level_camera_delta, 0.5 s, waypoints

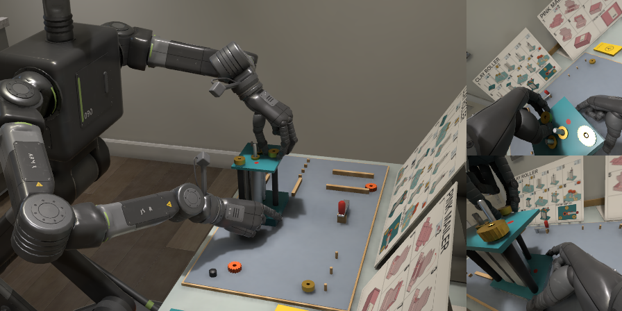R 6 795 1272, 24 64 73, 95 0 -31, 67, tips 16 -8 124, 16 102 125, 6 45 63, -10 43 56, -22 42 51. L 53 653 1312, 0 100 0, -90 0 44, 19, tips 15 -31 124, 24 -65 125, 6 -64 125, -10 -40 64, -21 -39 57. Base. Camera 821, -3 45 89, 100 6 0

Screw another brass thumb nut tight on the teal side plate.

R500501500500500500485t499525503i500475504m500499501r500500500l501499500 L502500500500627500484t500489497i499506498m500506498r500500495l500499496 B500500500
